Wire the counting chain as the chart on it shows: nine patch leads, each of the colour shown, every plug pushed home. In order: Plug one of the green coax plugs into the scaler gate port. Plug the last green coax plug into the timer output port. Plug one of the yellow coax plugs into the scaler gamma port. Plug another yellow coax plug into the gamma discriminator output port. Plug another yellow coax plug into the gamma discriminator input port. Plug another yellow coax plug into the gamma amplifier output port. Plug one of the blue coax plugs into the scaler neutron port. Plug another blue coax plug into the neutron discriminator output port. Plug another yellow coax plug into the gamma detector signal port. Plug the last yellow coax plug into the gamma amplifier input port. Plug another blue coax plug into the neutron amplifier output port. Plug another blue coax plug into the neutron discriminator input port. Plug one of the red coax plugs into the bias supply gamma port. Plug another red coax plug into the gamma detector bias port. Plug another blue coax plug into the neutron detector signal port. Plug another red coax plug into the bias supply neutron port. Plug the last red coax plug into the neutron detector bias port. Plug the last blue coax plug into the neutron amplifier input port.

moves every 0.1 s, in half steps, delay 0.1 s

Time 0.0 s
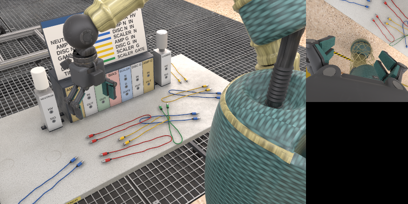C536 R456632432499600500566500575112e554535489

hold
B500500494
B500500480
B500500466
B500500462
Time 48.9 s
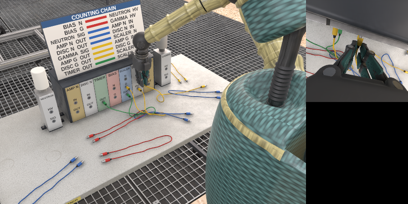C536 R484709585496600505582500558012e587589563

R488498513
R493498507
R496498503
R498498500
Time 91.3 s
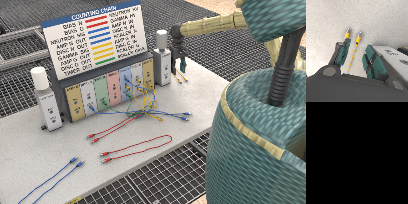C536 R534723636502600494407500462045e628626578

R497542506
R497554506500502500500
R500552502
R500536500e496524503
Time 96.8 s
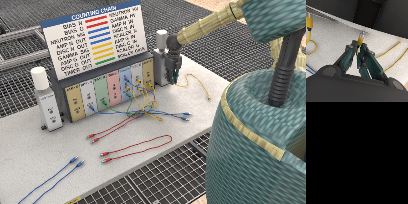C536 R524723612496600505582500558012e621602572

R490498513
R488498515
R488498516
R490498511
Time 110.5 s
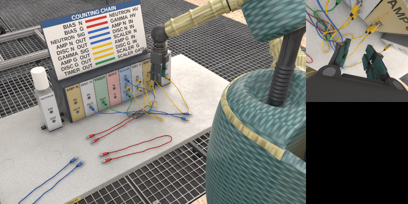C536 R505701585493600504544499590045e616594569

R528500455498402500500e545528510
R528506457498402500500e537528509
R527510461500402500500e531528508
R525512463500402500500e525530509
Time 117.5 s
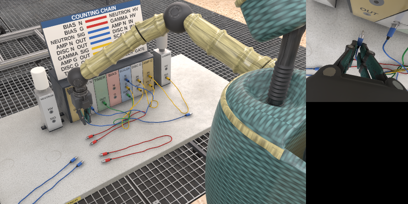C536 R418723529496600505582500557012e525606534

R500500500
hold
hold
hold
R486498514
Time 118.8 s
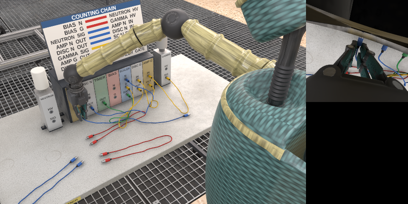C536 R412722536496600505582500558012e522612534

R490500515
hold
hold
R497498504
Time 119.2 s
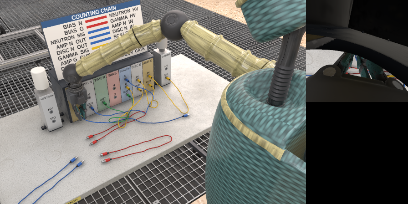C536 R411723537497600505582500558012e522613534

R500498500
hold
hold
R500498500500500500510
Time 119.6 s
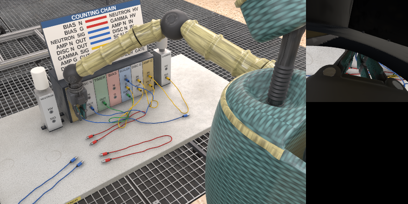C536 R411723537496600506582500558012e522613534

R500498500500500500509
hold
hold
R502498498502500502506
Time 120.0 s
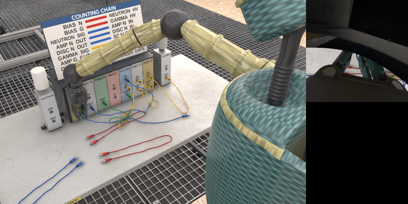C536 R411723537496600505582500558021e522613534

R507490493
R520480485500504500500
R556466475500514498500e537442513
R591454472500526500518
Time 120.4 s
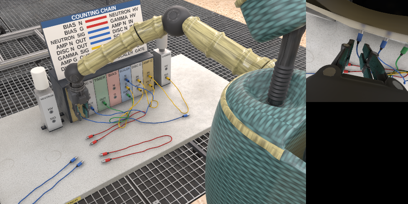C536 R415720534495600506583500555027e523609534

R622456480500542500500
R638468492498556498500e579396511
R641482503498566498500e580408509
R642490513498570498500e573416500
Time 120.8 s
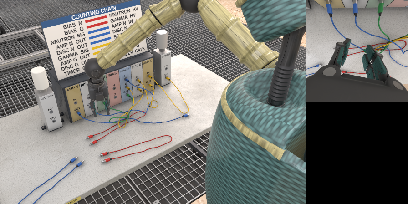C536 R441712530497600508597501524045e538587536

R641494519498574498500e568420491
R636498520498576498500e560428486
R634502524498576498500e557436483
R635508528500576498500e553442481
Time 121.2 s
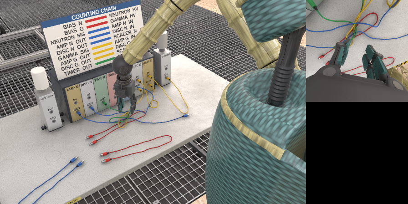C536 R471711534500600507595502469045e553569534

R635512530501576496500e549450482
R635512532498572498500e547456484
R635516534498568498500e544462488
R632520536500562498500e539472493
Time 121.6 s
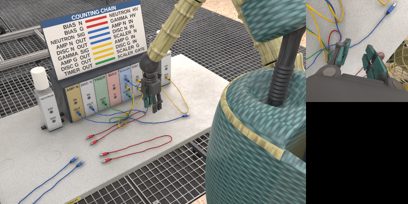C536 R501713540504600505564501423045e565557530

R617524532500550498500e522478487
R599524530500536498500e502484482
R576524522501524496500e488492484
R552522515500512498500e482500487
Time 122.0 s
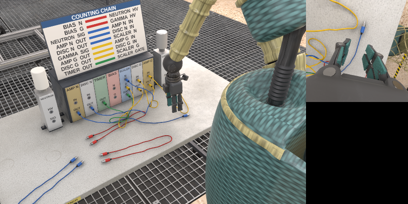C536 R526719546505600503534501406045e571552528

R527520510500504498500
R509514505
hold
hold
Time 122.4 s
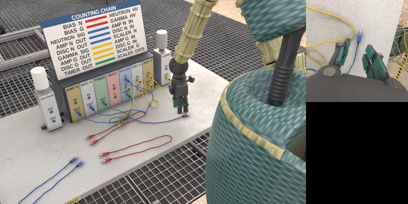C536 R531722548506600502531500405045e568553527

R500500498
hold
hold
hold
R501520496500492500478
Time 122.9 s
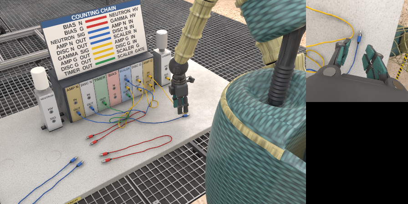C536 R531722548507600502531500405045e567553527

R501542494500486500500
R501552494500488500500
R499548496
R500534498
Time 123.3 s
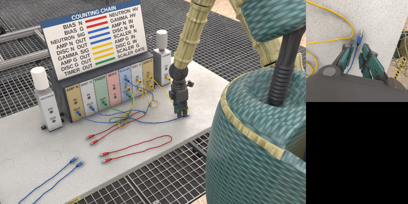C536 R531730547507600503538500407023e561558528

R500520500500498500500
R500508500
R500504498500500500490
R500504500500500500490
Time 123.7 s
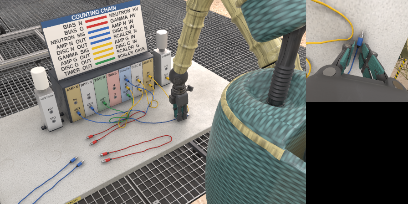C536 R531735547506600503539500408023e557561529

R500504500500500500490
R500502500500500500493
hold
hold
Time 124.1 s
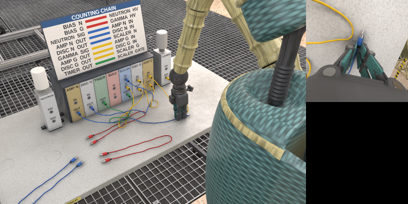C536 R531735547506600503539500408012e557561529

hold
hold
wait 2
R500488500
R494472497500498500500e521480495
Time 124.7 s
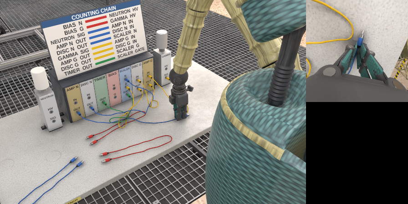C536 R531735547506600503539500408012e557561529

R473446488500488500500e534466486
R445428476500474500500e537460479
R413432468500456498500e522472483
R390446463500444500500e505492493
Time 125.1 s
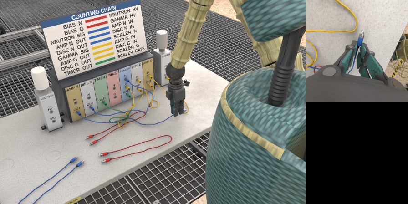C536 R525724544505600504548501412012e563555526

R380460464500436500500e493508505
R380468466500432500500e488520516
R381474468498430502500e485530524
R383478470498428502500e480538530
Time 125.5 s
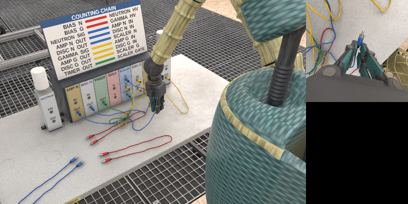C536 R500714537505600507583500444012e561555526

R382482474500426502500e476544531
R380484476500426502500e469552532
R378486479500428502500e463560531
R377488487500430502500
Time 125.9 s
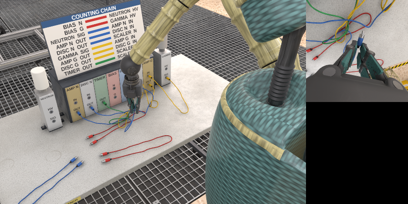C536 R473710532501600507600500497012e556565532

R377492496500438502500
R382496504500446502500
R399500517500458502500e457568516
R418504525500470502500e466562516
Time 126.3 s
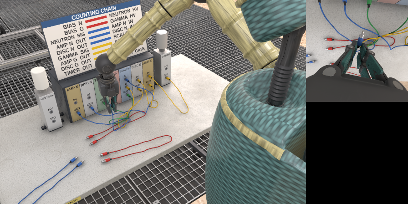C536 R447708531498600506590499543012e545580537

R443506531500482502500
R464506527500492502500
R479504519
R490502511
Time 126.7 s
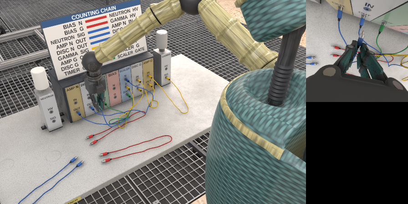C536 R433709538496600505582500557012e539591539

R497500506
hold
hold
hold
hold
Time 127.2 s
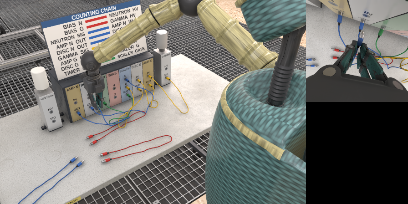C536 R432709539496600506582500557012e538592539

R484500514
R472498528
R474500525500498500500e491524505
R486502516
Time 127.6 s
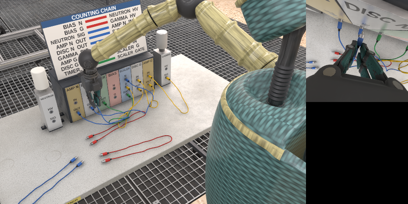C536 R428709543496600505582500557012e537594539

R492498511
R493498509
R490500511
R490500511
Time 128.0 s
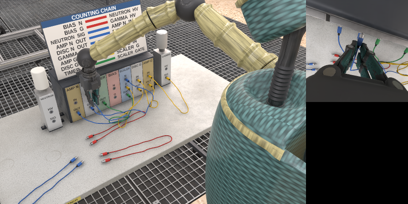C536 R426709545496600505582500557012e536597540

R490500513502500502500
R488500515
R490500513
hold
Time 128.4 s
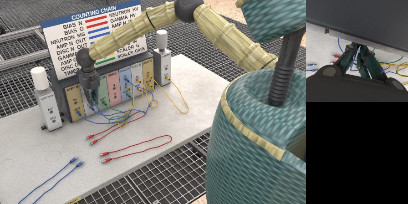C536 R426709547497600505582500557012e535598540

R495498505
R498498502
hold
hold
R500500500500500500500
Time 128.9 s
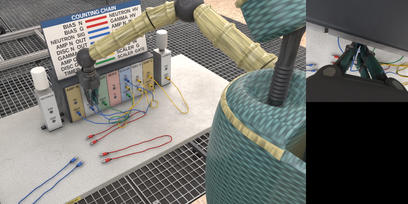C536 R426709547496600505582500557012e535598540

hold
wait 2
R500500500500500500510
R500500500500500500509
hold
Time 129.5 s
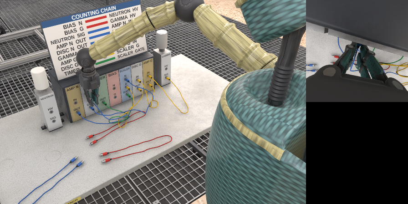C536 R426709547496600505582500558018e535598540

hold
R501494496500500500506
R505484491502500500500
R516472472502492500500
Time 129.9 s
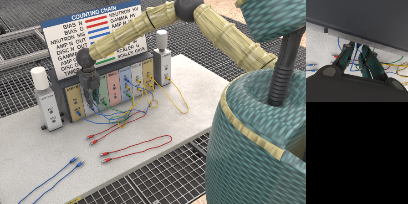C536 R426709546496600505582500558026e535597540

R532460442500476500500
R546462415500456500518e540452503
R552482398500436500500e539466511
R553504392500424500500e528484514
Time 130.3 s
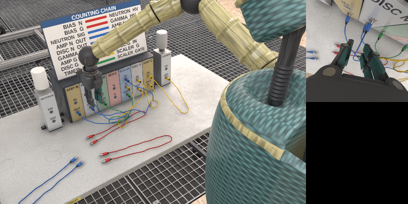C536 R432702535495600505570500571039e541588539

R549520394500416500500e518500515
R546534397498416500500e508516517
R544544401498418498500e496526514
R541548407500424498500e488530511
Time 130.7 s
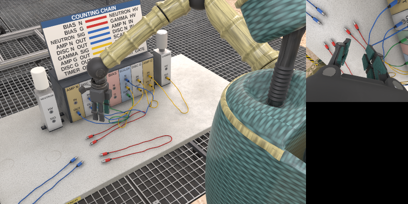C536 R442705511492600502517499599045e545587542

R536552414500438500500
R530552427498454500500
R521546448498472500500
R512538469498486500500e484522500
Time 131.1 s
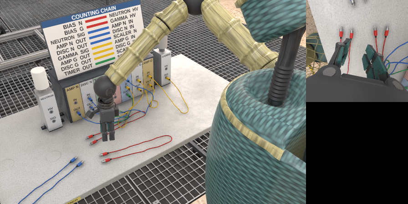C536 R450716492492600499469499595045e541592542

R506524487e492518503
R503512496
R500504500
hold
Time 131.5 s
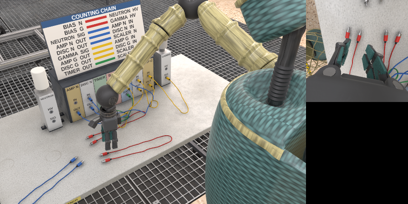C536 R451722488493600498463500593045e539595542

hold
hold
hold
R498522500500498500478
R498544500
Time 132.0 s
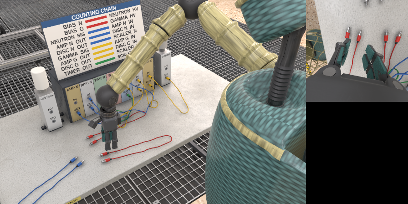C536 R451723488493600497463500593045e539595542

R498554500500498500500e480532499
R498548500e482530500
R500534500e486522498
R500520500e492512499
